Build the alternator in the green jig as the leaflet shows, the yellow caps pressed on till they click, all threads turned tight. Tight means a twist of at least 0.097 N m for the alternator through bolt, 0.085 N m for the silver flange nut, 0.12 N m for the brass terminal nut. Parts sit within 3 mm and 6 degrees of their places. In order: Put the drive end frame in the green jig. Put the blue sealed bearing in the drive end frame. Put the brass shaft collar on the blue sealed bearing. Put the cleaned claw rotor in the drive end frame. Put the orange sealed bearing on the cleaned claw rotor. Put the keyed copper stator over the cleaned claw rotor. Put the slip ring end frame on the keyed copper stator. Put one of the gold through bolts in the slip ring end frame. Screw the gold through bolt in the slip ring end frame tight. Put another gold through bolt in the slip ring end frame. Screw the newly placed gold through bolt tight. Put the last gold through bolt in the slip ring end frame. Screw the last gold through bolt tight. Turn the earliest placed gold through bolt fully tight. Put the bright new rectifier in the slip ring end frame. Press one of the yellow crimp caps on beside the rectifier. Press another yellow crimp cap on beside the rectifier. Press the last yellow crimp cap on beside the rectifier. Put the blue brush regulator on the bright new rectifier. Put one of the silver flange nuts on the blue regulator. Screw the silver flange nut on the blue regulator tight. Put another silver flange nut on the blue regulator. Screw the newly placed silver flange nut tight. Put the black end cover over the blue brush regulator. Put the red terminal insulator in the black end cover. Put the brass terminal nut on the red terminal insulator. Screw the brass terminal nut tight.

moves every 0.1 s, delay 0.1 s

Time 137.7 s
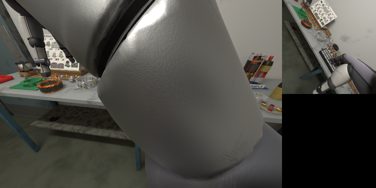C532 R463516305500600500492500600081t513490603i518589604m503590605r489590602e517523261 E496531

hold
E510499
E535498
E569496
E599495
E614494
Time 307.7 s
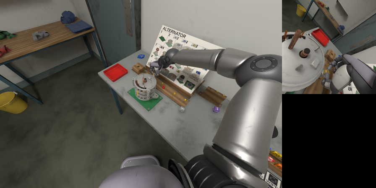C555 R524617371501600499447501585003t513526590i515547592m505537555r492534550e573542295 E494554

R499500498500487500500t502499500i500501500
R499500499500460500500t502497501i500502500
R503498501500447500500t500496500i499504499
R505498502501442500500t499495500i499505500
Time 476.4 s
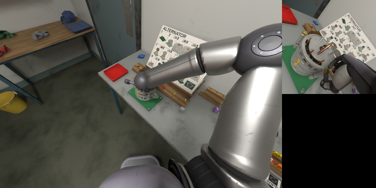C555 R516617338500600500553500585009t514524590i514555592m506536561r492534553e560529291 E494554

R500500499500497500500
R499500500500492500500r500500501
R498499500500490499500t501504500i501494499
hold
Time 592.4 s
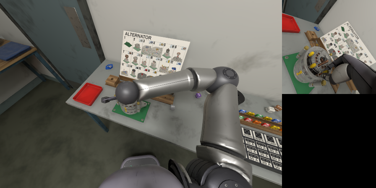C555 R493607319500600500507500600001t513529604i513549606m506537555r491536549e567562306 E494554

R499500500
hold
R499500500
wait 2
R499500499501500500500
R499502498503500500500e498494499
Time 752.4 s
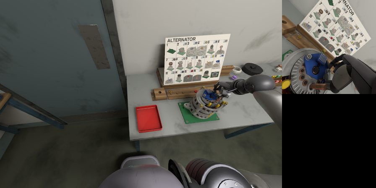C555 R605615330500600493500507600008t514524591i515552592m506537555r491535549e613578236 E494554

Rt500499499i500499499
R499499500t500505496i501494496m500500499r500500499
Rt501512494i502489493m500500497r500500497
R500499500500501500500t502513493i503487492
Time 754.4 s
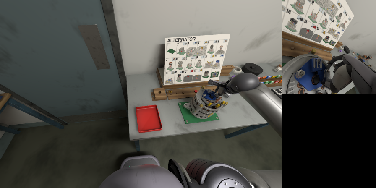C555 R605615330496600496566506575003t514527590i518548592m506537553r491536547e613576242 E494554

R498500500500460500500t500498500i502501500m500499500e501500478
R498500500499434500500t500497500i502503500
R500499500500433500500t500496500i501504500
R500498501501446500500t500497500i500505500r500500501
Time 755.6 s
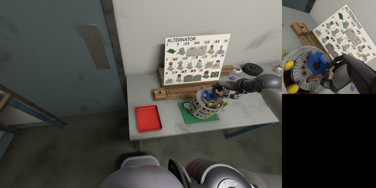C555 R605615330501600495476505597006t515526590i515552592m506537561r491534555e613577237 E494554

hold
Rt500502498i500497498
Rt501509496i502492494m500500497r500500498
Rt502515493i503488491
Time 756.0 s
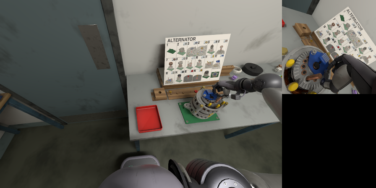C555 R605615330501600495474505596005t515525590i515548592m506537562r491534555e613577237 E494554

R499499500500502500500i503487491r500500497
R499499500500508500500t502515493i503485491m500500497
R499499500500516500500r500500498
R499499500500521499500m500500497r500500498
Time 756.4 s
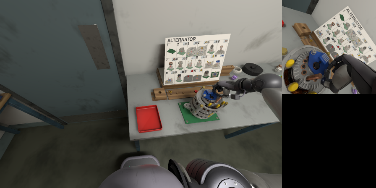C555 R605615330501600495476505597003t515527590i515549591m506537559r491534552e613577237 E494554

R499500500500524499500m500500497r500500498
R499500499500524500500
R499500499500525500500m500500498r500501498
R498500499500537500500t501515492m500500498r500501498
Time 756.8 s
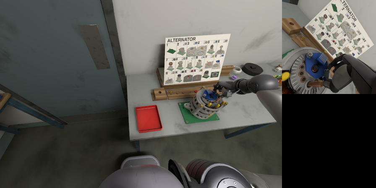C555 R605615330500600494501506600003t515527590i516548592m506537555r491534550e613577236 E494554

R498500499500553500500
R498500499500568500500
R498500499501575499500t502514493i503486492m500501499r500501499
R498500500501544499500t501506497i501493496
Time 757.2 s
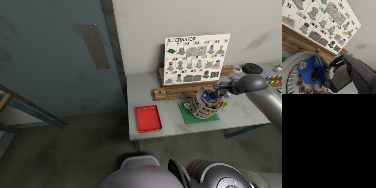C555 R605615330497600494549506587003t515527590i516549592m506537554r491535548e613576239 E494554

R498500500501497499500t500499500i501500500m500500501r500500501
R498500501500453500500t500498500i500502500m500499501r500499501
R498500500499431500500t500497500i500503500
R499499500500435500500t500496500i500504500
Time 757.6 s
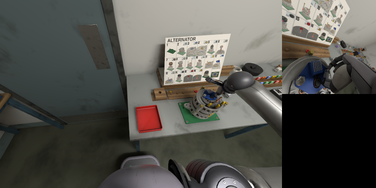C555 R605615330497600495565506576005t515526590i516549592m506537554r491535549e614576241 E494554

R499498501501450500500t500497500i500503500
R499499501502464500500t500499500i500503500
R499499501501472500500t500501500i499503500m500500501r500500501
R499499500500474500500i499502500m500500504r500499503
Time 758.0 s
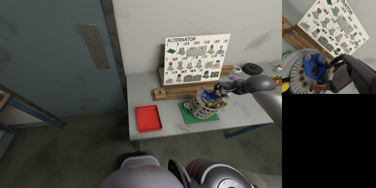C555 R605615330500600494508506600010t515522590i515553592m506537554r491535549e613577236 E494554

R499499500500475500500m500500505r500499505
R499499501500478500500t500505500i500495500m499500507r500499506
R499500501500485500500
Ri501495500
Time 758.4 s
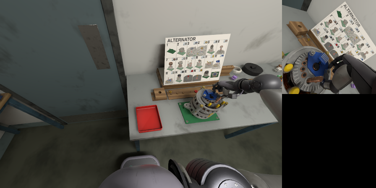C555 R605615330501600495480505598009t514524590i515554592m506537559r491534554e613578237 E494554

R499499500t500498500i501494500
Ri501494500
Rt500500499i500498498
Rt500508497i501493495m500500499r500500498
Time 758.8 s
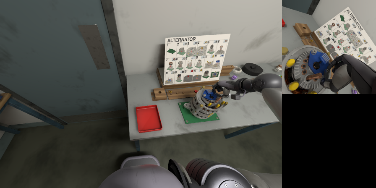C555 R605615330501600495474505596005t515525591i515549593m505537562r491533556e613578237 E494554

Rt501514494i502489492m500500497
R499499499500503500500t502515492i503487491r500500497
R499499499500510500500t502515493i503486491m500500497
R499499499500517500500t501510496i501490495m500500497r500500498
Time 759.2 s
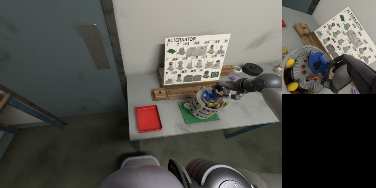C555 R605615330501600495474505596003t515527590i516548592m505537560r491533554e613578237 E494554

R499499499500522500500t501507497i501492496r500500498e500497495
R499500500500524500500m500500497r500500498
R499500500500525500500r500500498
R499500500500525500500m500500498r500500498
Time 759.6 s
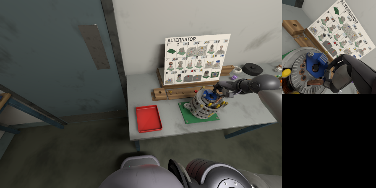C555 R605615330500600495495505600003t514527590i515548592m505537557r491534551e613577236 E494554

R499500499500525499500m500500498r500501498
R499500499500525499500t501509496i502491495r500501498
R499500499500526500500t501507497i502492496m500501498r500501498
R499500499500526500500t501509496i502491495
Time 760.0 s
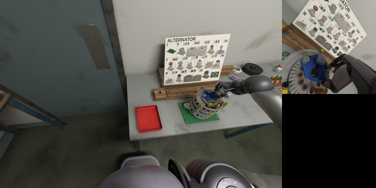C555 R605615330499600495523505597003t514527590i515548592m505537554r491534549e613577236 E494554

R499500500500526500500t502510495i502489494r500501499
R498500500500527500500t502512494i502487493
R498500500500539500500t502514493i501486491r500501499
R498500499500552500500t502513494
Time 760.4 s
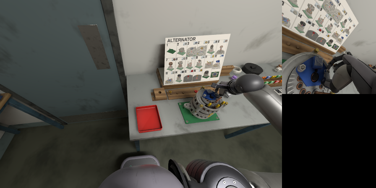C555 R605615330498600495550505587003t514527590i517548592m505538553r491535547e613576239 E494554

R498500499500530500500t501506498i502493497
R498500500500489500500t500499500i501500500r500499501
R497500500500449500500t500498500i501502500
R498500500499429500500t500496500i500503500e500503468
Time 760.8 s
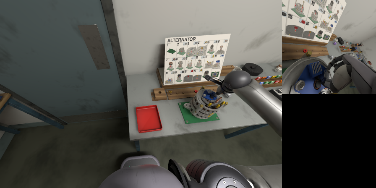C555 R605615330496600496576505565004t514527590i517549593m505538553r491536547e613576244 E494554

R499499500500423500500t500496500i501504499
R500499501501424500500t500498500i501503500
R500499502502440501500t500501500
R500498502502464500500t500501500i501502501
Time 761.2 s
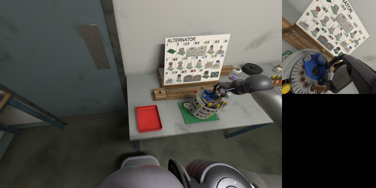C555 R605615330500600493505507600010t514523590i518552592m505538553r491535548e613577236 E494554

R499498502502484500500
Ri500501500
Ri498501499m500499504r500499503
Rm500499505r500499504
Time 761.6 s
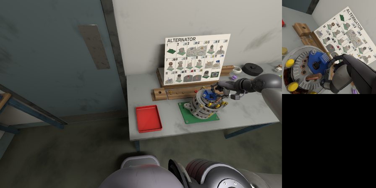C555 R605615330501600495474505596009t514524590i518554592m505538553r491535548e613577237 E494554

R499500499499498500500i498501500m500500505r500499505
R498500499499493500500i498500500m500500505r500500504
R498500499499489500500t501505500i499495500m500500505r500500504
R498500500500491500500
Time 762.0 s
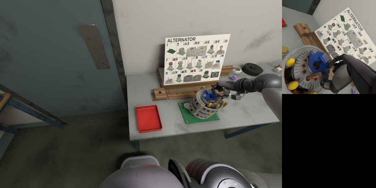C555 R605615330501600495472505596009t514524590i516555592m505537558r491534553e613577237 E494554

Ri500495500
Rt500498500i500495500
Rt500499499i500498499
Rt502515492i503485490m500500499r500500499
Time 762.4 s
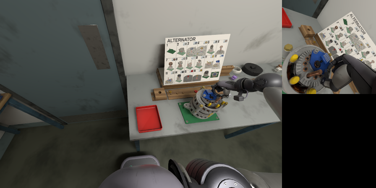C555 R605615330502600495464505593004t515527591i515550592m505537562r491534555e613577238 E494554

Rt504527481i506477479m500500497r500500497
Rt505531475i507474473
R499499500500502500500t504528479i506475477m500500497
R499499500500508500500t504526482i506476480m500500497r500500498
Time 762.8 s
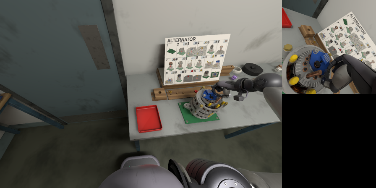C555 R605615330502600495464505593003t515527590i516549591m505537560r491534553e613577238 E494554

R499499500500515500500t503522486i505478484r500500498
R499500500500520499500t502518489i504481487m500500497r500500498
R499500500500523499500t502516490i504483488r500500498
R500500500500523500500
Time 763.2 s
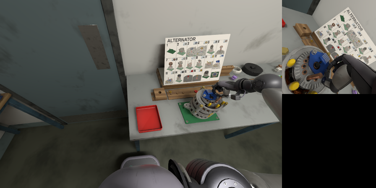C555 R605615330501600495476505597002t515528591i515549592m505537557r491534551e613577237 E494554

R500500500500523500500t503517489i504482487m500500498r500501498
R500500500500523500500t503520488i505480486m500500498r500501498
R499500500500523500500t503517490i504483488
R499500500500524500500t502517490m500501499r500501498
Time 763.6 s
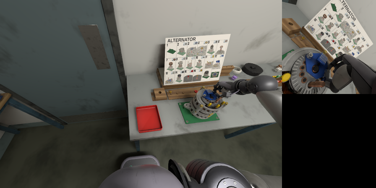C555 R605615330500600495502505600003t515528590i515549592m505537554r491535549e613577235 E494554

R499500500500523500500m500501499
R499500500500523500500r500501499
R499500500500523500500
R499499500500523500500
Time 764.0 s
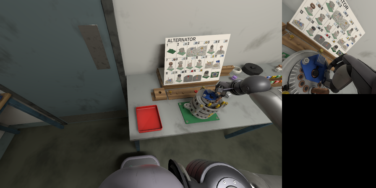C555 R605615330499600495528505596003t514528590i515549592m505538553r491536547e613577236 E494554

R500499500500523500500
R500499500500523500500
R499499499500524500500
R499499499500524500500
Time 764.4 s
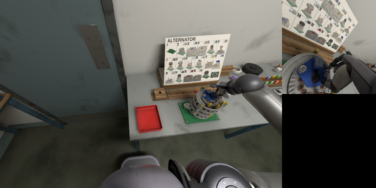C555 R605615330498600496551505586003t513528590i515549592m505538553r491536547e614576239 E494554

R499499499500523500500
R499499499500523500500
R499499499500523500500
R499499499500523500500t504518489i504482487
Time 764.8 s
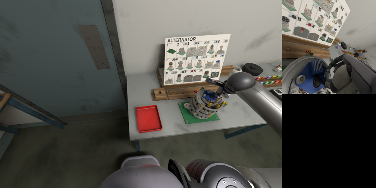C555 R605615330497600496572505570003t513528590i515549592m505538553r491536547e613576243 E494554

R499499499500521500500t504517490i504483488
R499499499500514500500
R499499499500508500500
Rt505519488i505481486
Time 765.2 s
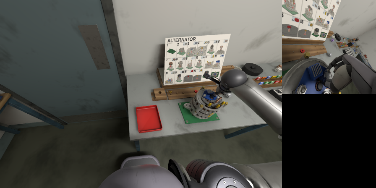C555 R605615330496600497586505551003t513528590i515549592m505538553r491536547e613575247 E494554

Rt505522485i505479483
Rt506525482i506476480
hold
Rt502513493i502487492
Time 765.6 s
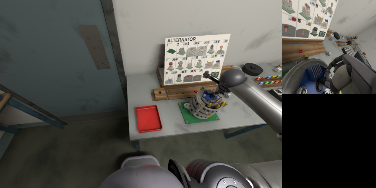C555 R605615330496600497587505549003t514528590i515549592m505538553r491536547e613575248 E494554

Rt500499500i499500500
Rt499498500i499502500
R498500501t499496500i498503500
Rt500496500i499504500
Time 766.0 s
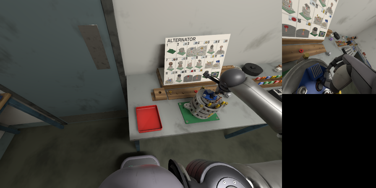C555 R605615330496600497587505549005t513526591i515550592m505538553r491536547e613575248 E494554

Rt500496500i499504500
Rt500499500m500499503r500499502
Rt501500500i500502499m500500505r500498505
Rt501501500m500500505r500498507
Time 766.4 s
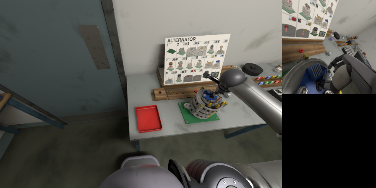C555 R605615330496600497587505549010t513523591i514555592m505537554r491535548e613575248 E494554

R499499500500499500500m500500505
R499499500500487500500m500500504r500500504
R499499500500469500500m500499504
R499499500499453500500
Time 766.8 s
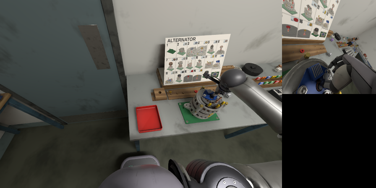C555 R605615330496600497584505554010t514523591i515555591m505537560r491534554e613575248 E494554

R499499499500444500500r500500501e501502468
R499499500500441500500
R499499500500441500500
R499499501501441500500
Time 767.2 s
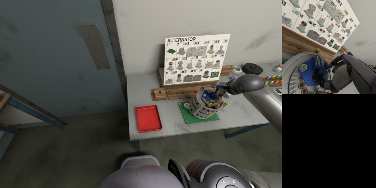C555 R605615330498600494538506592010t514523591i515555591m505536562r491534555e613576238 E494554

R499499501501441500500
R499499501501453500500
R498499500501471500500i500498500
Ri500497499
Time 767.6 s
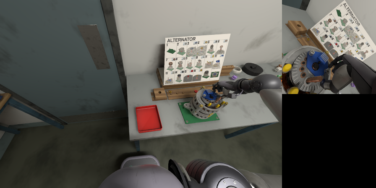C555 R605615330501600495480505598011t514523591i514557592m505536562r491534555e613577236 E494554

Ri500496499
Ri501496499
Ri501495498
R496499498499501499500
R495499497499505499500i501495498
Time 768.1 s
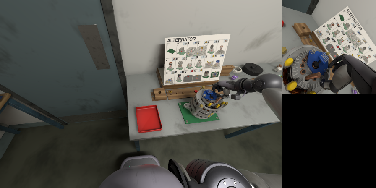C555 R605615330501600495474505596010t514523591i514557593m505536562r491534555e613577237 E494554

R494498496499508499500t500504500i500497499
R494498496500507499500i500498499
Rt500502500i500498499
Rt501504498i502491496r500500499
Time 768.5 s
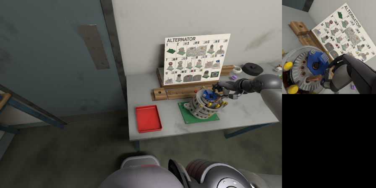C555 R605615330501600495481505598009t514526591i514558593m505536562r491534555e613577236 E494554

Rt502515492i504479488m500500498r500500498
R495499499499500500500t504526482i507470476m500500497r500500497
R495499498t505530477i509468470
Rm500500497r500500498
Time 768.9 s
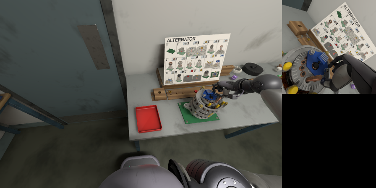C555 R605615330501600495482505598002t514529589i516551590m505536560r491534553e612577235 E494554

Rt506529476i507474476m500500497r500500498
Rr500500498
R494499500500502499500m500500497r500500498
R495499500500509499500r500500498
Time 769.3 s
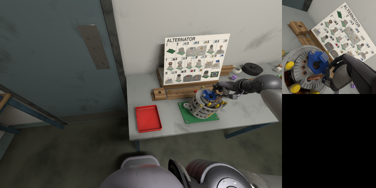C555 R605615330501600495482505598001t514531590i515552591m505536557r491534551e612577236 E494554

R495500501500516499500i508472474m500500498r500501498
R495500501499522500500
R495500501499524500500t507526475m500501498r500501498
R496500501500525500500
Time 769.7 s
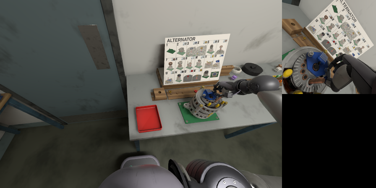C555 R605615330500600495499505600000t512532590i515553591m505536554r491535549e613577235 E494554

R496500501500525499500
R496499501500525499500
R496499501500523499500r500501499
R496499502500519499500
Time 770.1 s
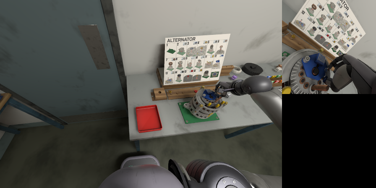C555 R605615330499600495526505596001t512532590i515553591m505537553r491535547e613576236 E494554

R496499502500514499500
R497499502500511499500
R497499502500509500500
R497499502500509500500
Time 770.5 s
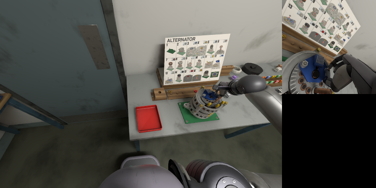C555 R605615330498600495541505591001t512532590i515553591m505537553r491536547e613576237 E494554

R497499502500510500500
R497499502500515499500
R497499502500518499500
R497499501500517499500
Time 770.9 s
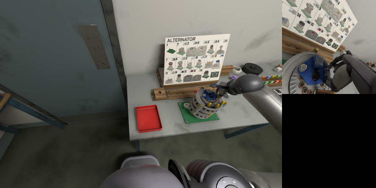C555 R605615330497600495551505586001t512532590i515553591m505537553r491536547e613576238 E494554

R497499501500514499500
R497499501500511499500
R498499501500510499500
R498499501500509499500
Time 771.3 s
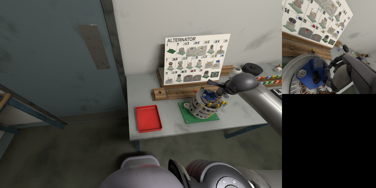C555 R605615330497600496564505577001t511532590i515553591m505537553r491536547e613576241 E494554

R498499501500509499500
R498499501500509500500
R498499501500509500500
R498499501500509500500
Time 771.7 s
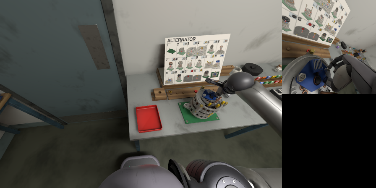C555 R605615330497600496570505571001t511532590i515553591m505537553r491536547e613576242 E494554

R498499501500509499500
R498499501500509499500
R497499501500511499500
R497499501500515499500
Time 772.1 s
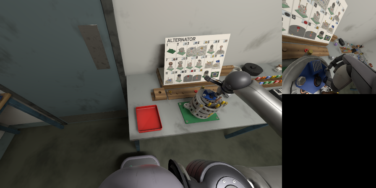C555 R605615329497600496577505564000t511532590i515552591m505537553r491536547e613575244 E494554

R498499501500518500500
R498499501500514500500t510526474i508472475
hold
R498500501501504499500
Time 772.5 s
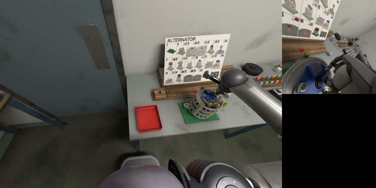C555 R605615329496600496586506551000t511532590i515552590m505537553r491536547e613575248 E494554

hold
hold
hold
R499500501500500500500
hold
